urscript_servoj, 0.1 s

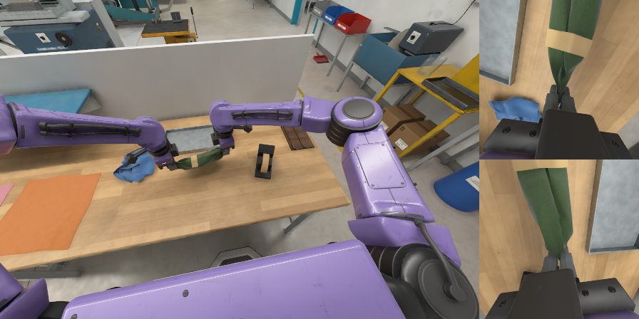R joints 99 19 73 86 -59 -88 -9, 540 -25 92, 10 2 -99, 98 18 11, 9. L joints 137 22 26 109 -42 -51 -18, 501 187 94, 11 2 -99, -98 -17 -11, 9. Torso joints 756. Base. Head -10 55. Camera 122 -12 621, 56 -10 -82, -17 -98 0
servoj([1.7360, 0.3243, 1.2770, 1.4950, -1.0363, -1.5317, -0.1553]) # right
rq_move(230) # right
servoj([2.3983, 0.3910, 0.4501, 1.8963, -0.7344, -0.8878, -0.3192]) # left
rq_move(231) # left
set_torso([0.756])
set_base([0.000, 0.000, 0.0000])
set_head([-0.1735, 0.9604])

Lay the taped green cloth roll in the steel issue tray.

servoj([1.7345, 0.2943, 1.2757, 1.4189, -1.0880, -1.4944, -0.1577]) # right
rq_move(240) # right
servoj([2.3426, 0.3877, 0.4754, 1.7804, -0.7568, -0.9001, -0.3887]) # left
rq_move(241) # left
set_base([0.000, 0.000, 0.0001])
